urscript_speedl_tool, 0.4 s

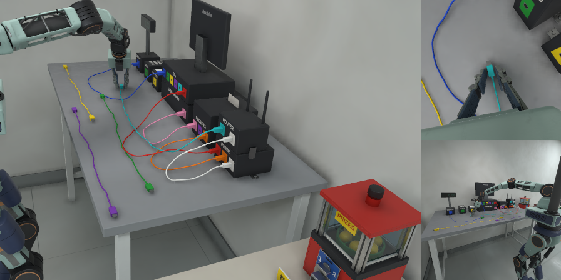R -358 672 1814, -5 90 43, 99 -1 14, 26. Base. Camera 1547, 4 46 89, 100 -8 0

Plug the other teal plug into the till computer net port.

speedl(in_tool([-0.001, 0.000, 0.001, 0.00, 0.00, 0.00]), a=5)
rq_move(253)
set_base([0.000, 0.000, 0.000])
